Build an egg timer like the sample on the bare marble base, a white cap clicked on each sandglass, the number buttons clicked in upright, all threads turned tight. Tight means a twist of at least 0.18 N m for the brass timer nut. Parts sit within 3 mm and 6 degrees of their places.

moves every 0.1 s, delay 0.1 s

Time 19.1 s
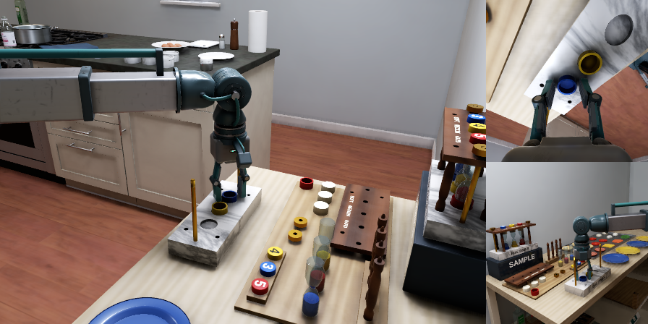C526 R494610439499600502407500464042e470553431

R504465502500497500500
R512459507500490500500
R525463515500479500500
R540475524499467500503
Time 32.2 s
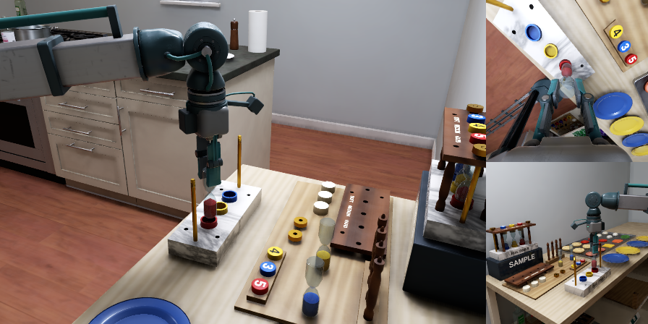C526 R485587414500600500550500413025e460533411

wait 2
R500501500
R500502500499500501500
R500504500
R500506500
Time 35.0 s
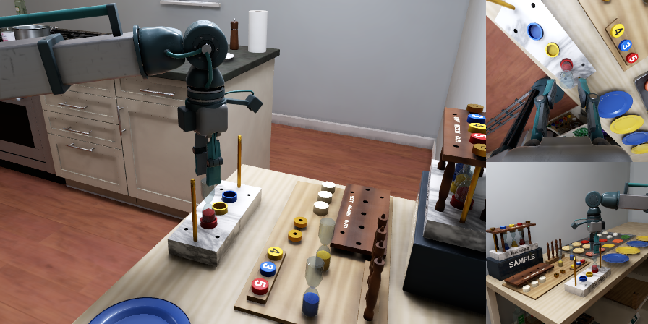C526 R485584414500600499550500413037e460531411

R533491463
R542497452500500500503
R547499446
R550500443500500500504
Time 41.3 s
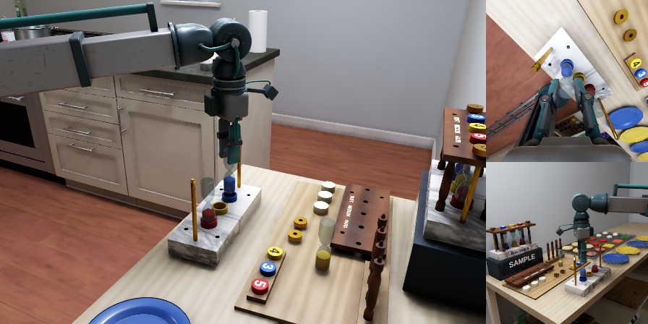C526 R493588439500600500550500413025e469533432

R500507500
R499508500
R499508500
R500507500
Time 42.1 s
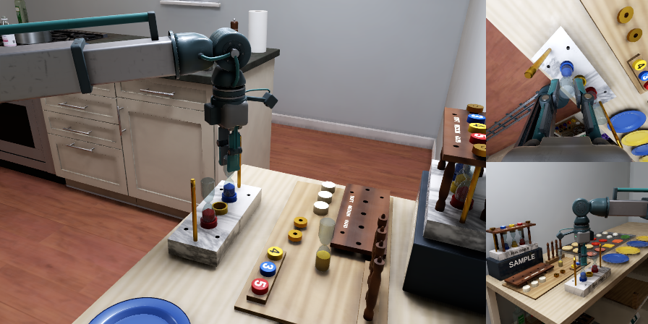C526 R493592439500600500550500413025e469537432

hold
R500501500500500500500
hold
hold
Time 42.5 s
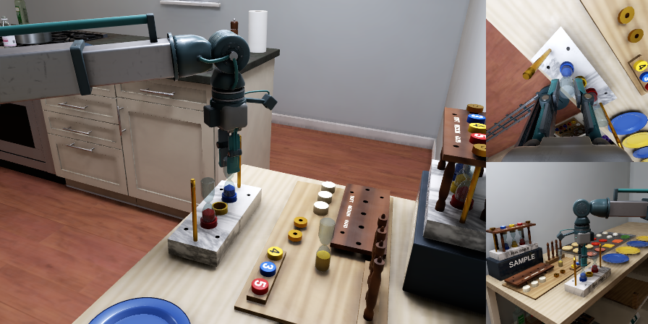C526 R493593439501600501550500413025e469538432

R500501500500500500512
hold
hold
R500500500
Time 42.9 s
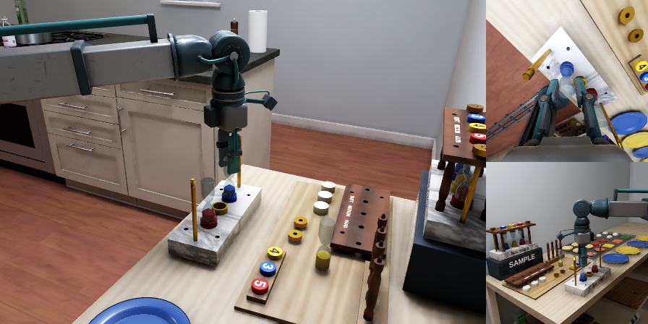C526 R493593439501600500550500413032e469538432

hold
hold
R500497500
R500490500
R500479500
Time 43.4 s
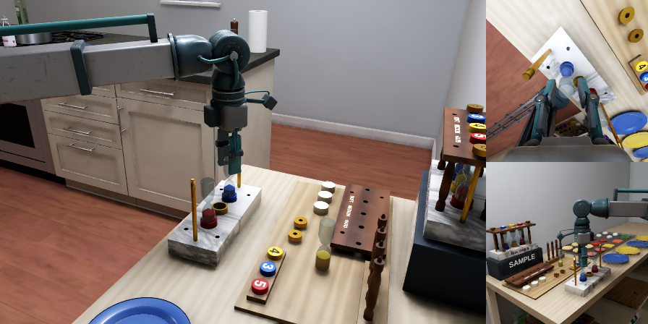C526 R493593439501600500550500413037e469538432

R500467500
R504463496
R510470489
R521481477
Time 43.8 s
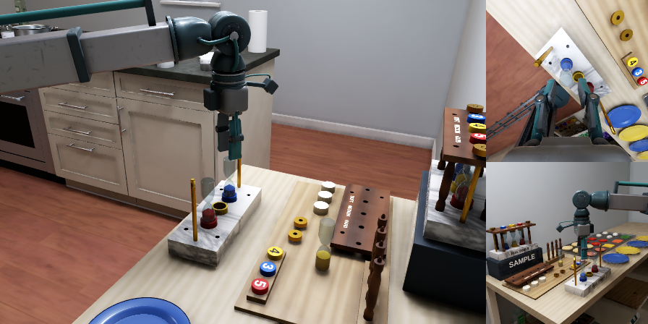C526 R494583438501600501550500413037e469531432

R532492464
R542497454500500500503
R548499448
R550500445499500500504
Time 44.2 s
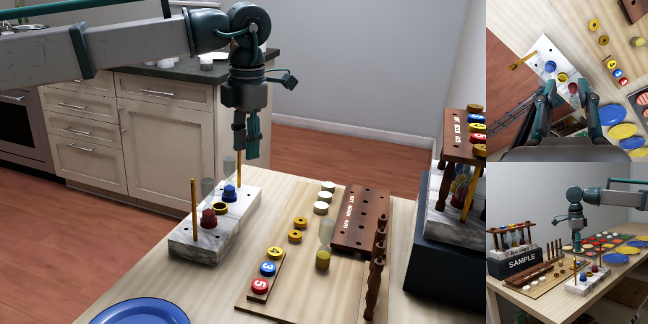C526 R504580427501600501550500413039e477526424

R551500444
R551502444
R550507444
R547515447
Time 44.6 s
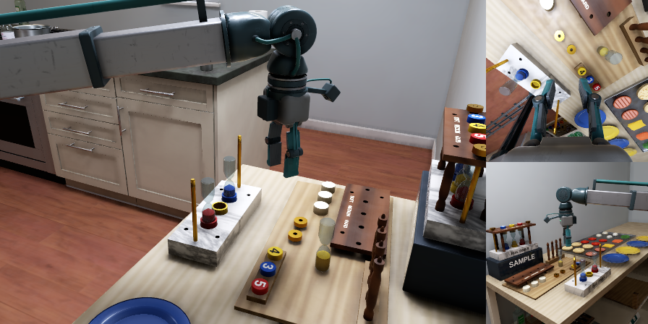C526 R520580410500600500550500413041e493526410

R542526452500500500500
R535531461
R526528472
R516521482
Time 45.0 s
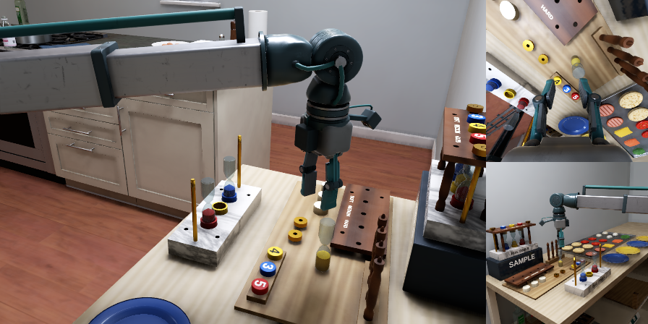C526 R534588396500600500550500413041e508532396

R508511491
hold
hold
hold
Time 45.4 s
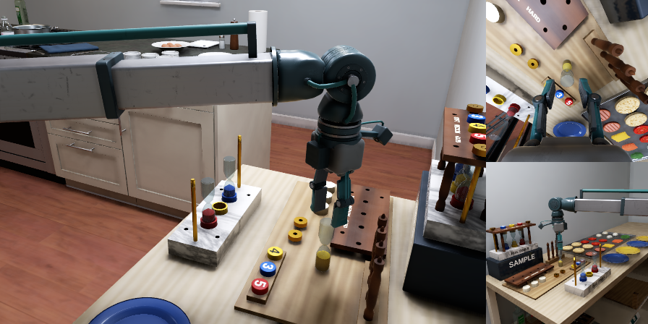C526 R537591392500600500550500413041e512536392

hold
R500504500
R500509500
R500514500
R500517500
R500517500
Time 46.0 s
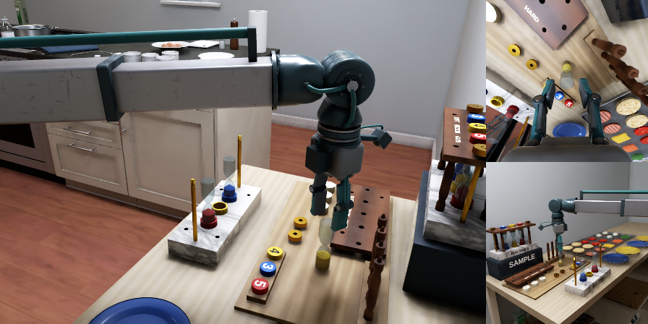C526 R537594392500600500550500413041e512538392

R500515500
R500510500
R500506500
hold
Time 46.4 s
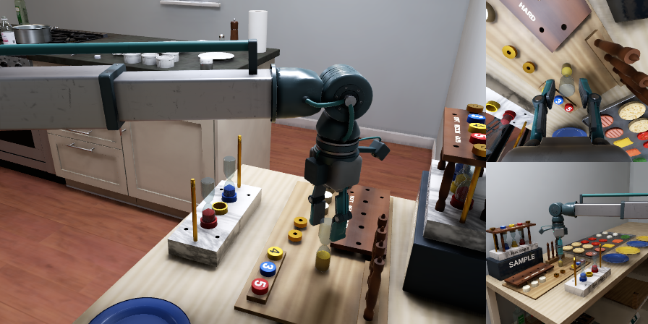C526 R537599392500600500550500413041e512543392

hold
R500501500500500500480
hold
hold
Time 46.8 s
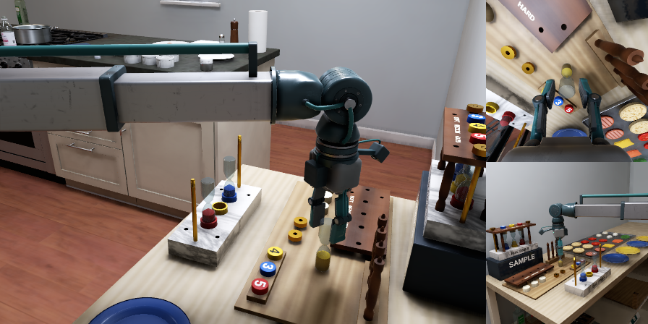C526 R537599392500600500550500413041e512543392

hold
hold
hold
R500496500
R500490500
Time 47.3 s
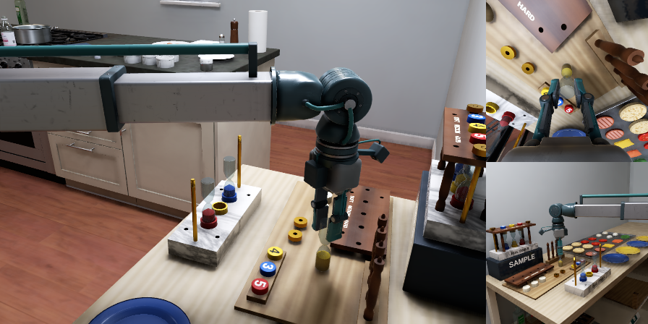C526 R537599392500600500550500413025e512543392

R497478502
R492465506
R482458514
R469459523
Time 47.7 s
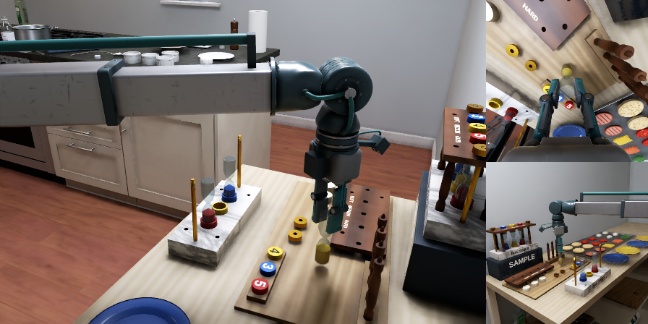C526 R536594393500600500550500413025e511538392

R457469532
R449481538
R444492541
R443497543
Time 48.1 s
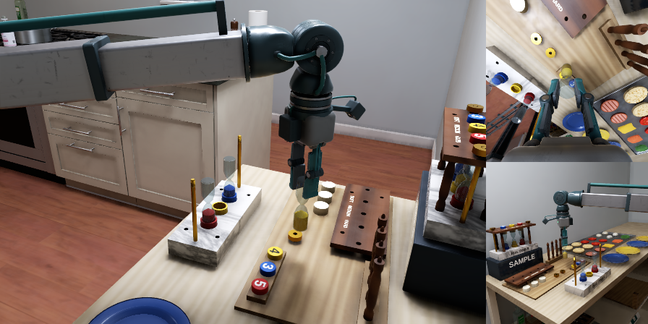C526 R524583401501600500550500413025e499529400

R442499542500500501500
R442500543
R444503541
R448509538
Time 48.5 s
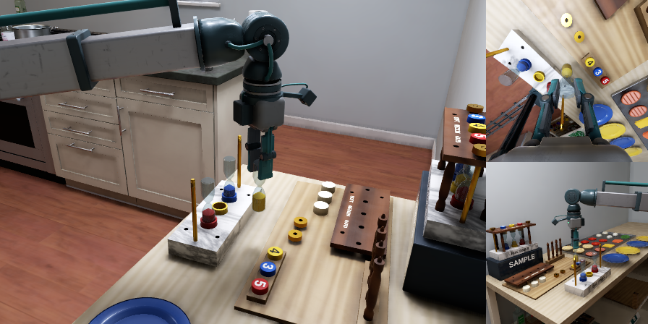C526 R506582415500600500550500413025e481528412

R457513531
R469515523
R482513514
R491508507
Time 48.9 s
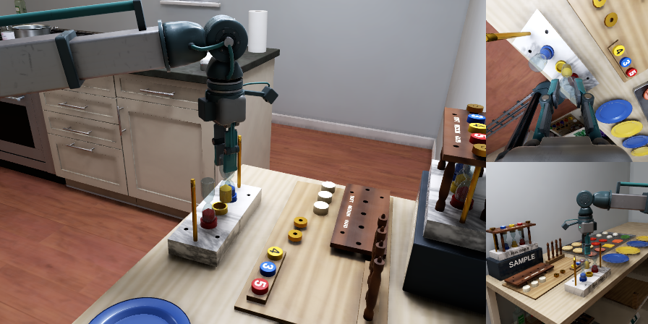C526 R491586425500600500550500413025e467532420

hold
hold
hold
hold
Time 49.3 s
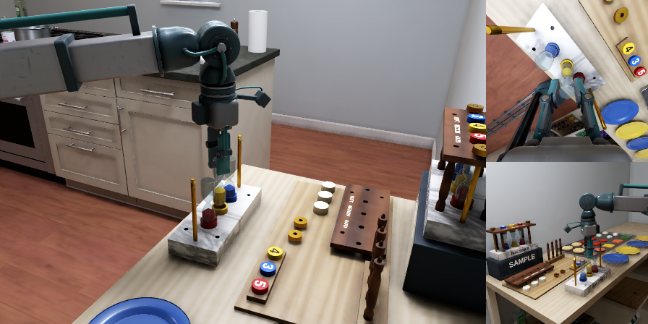C526 R489588427500600500550500413025e465533422

R500501500
R500503500499500500500
R500505501
R500506501
R500507500
R500508500
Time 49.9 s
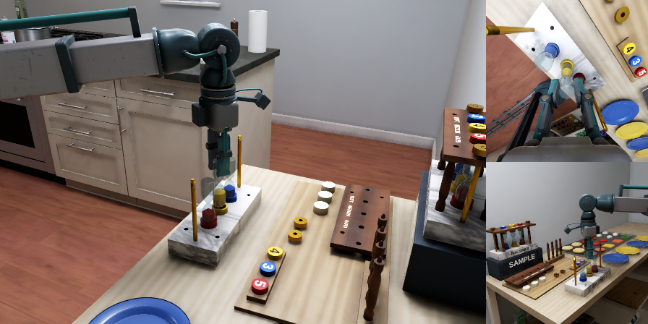C526 R489589427500600499550499413025e465534422

R500508500
R500508500
R500507500
R500506500
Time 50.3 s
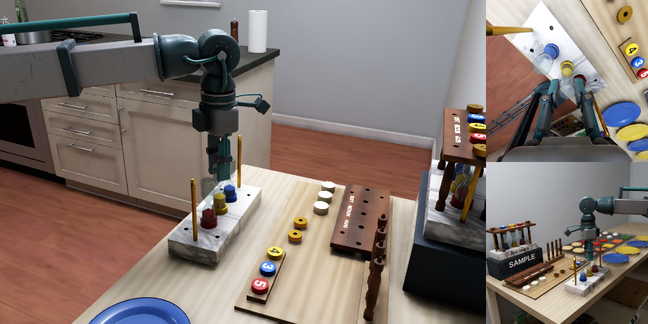C526 R489591427500600499550499413025e465536422

hold
R500502500
hold
hold
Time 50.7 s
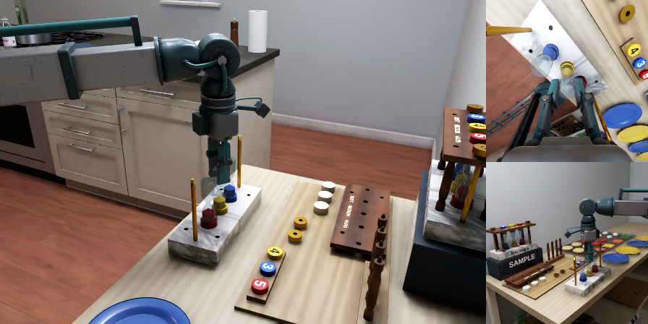C526 R489593427500600499550499413025e465538422

R500500500500500500512
hold
hold
hold
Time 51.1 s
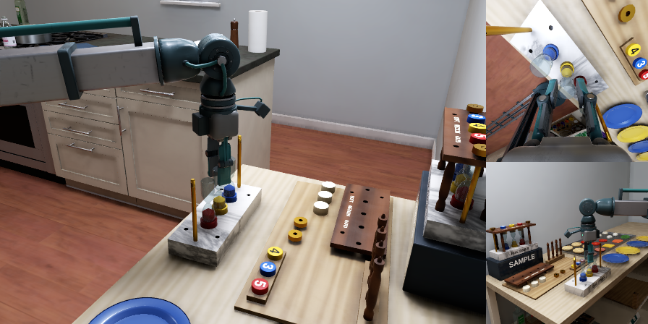C526 R489593427500600499550499413036e465538422

hold
R500494500
R500486500
R500472500501500501500
R502463500
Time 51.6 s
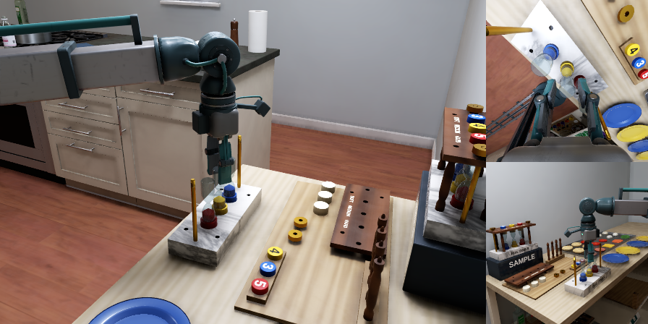C526 R489591427500600499550499413037e465537422

R510466502
R522475504500502500503
R539488508500503500500
R555498511500505500507
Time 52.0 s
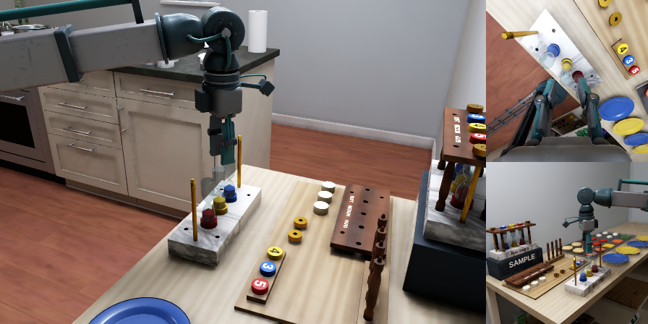C526 R491581428499600500550500413037e468528422

R564510513500505500500
R567521513500505500504
R565533513500505499500
R561542512500505499500
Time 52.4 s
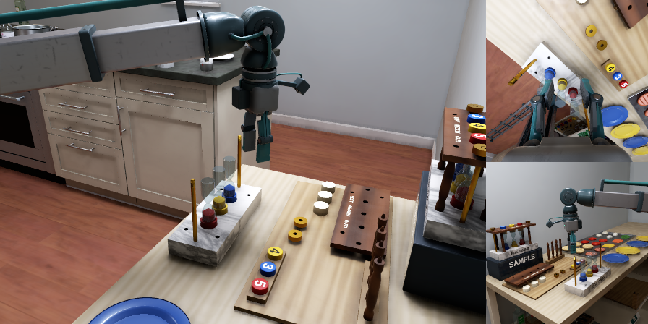C526 R509582431499600500545500411046e486529426

R557548512500505499500
R555551511500505499500
R552551510500504499500
R548548509500504499500
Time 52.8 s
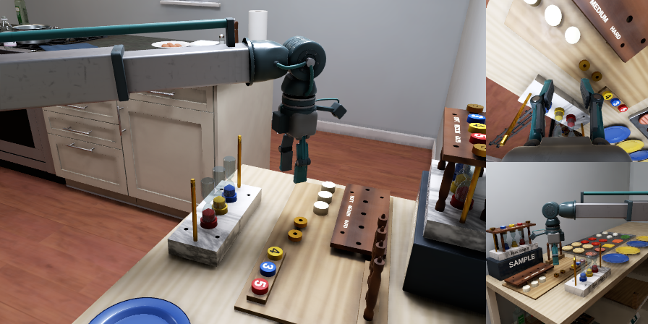C526 R528597436499600500540500408046e504541430

R538540508
R528529506
R516517504500501500500
hold
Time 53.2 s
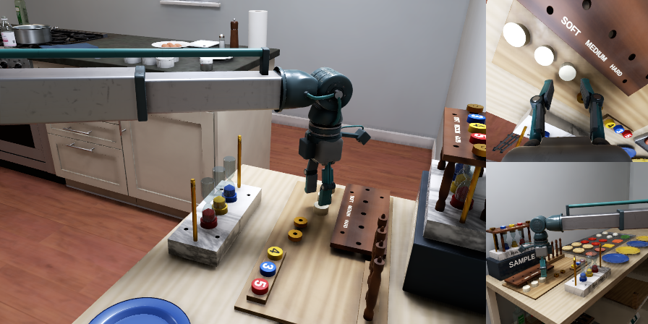C526 R542610438500600500537500407046e517553433

hold
hold
hold
R500505500
R500509500
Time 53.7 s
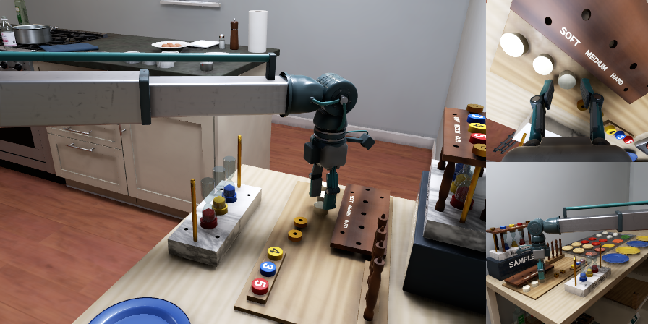C526 R544612439500600500536500407046e519555434

R500513500
R500513500
R500510500
R500506500
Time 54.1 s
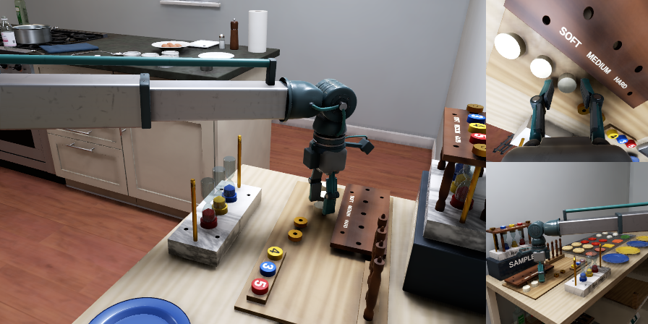C526 R544616439500600500536500407046e519558434

hold
hold
R500501500500500500474
hold
